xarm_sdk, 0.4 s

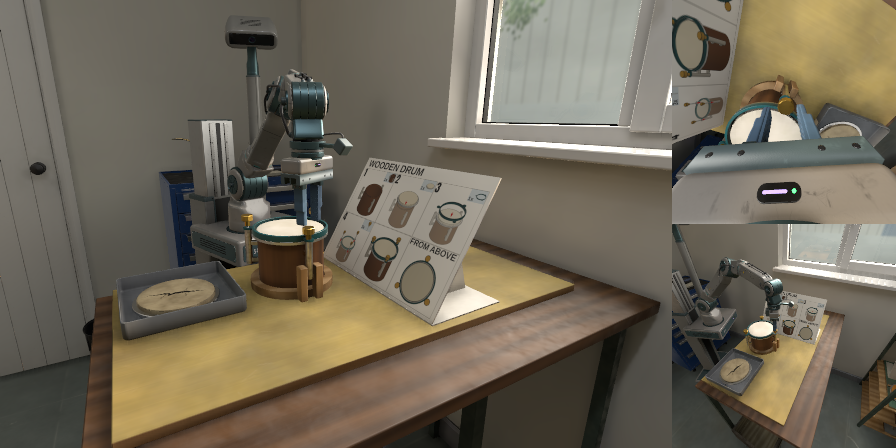R 615 -256 1056, 1 0 -100, 14 -99 0, 36. Base. Camera 1157 -791 1252, -63 72 -27, 75 66 0
arm.set_servo_cartesian([615.1, -256.4, 1055.5, 179.7, -0.3, 8.2])
arm.set_gripper_position(281)
base.move(0.0, 0.0, 0.0)

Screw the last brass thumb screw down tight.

arm.set_servo_cartesian([594.6, -260.9, 1087.9, 179.5, 0.2, 55.4])
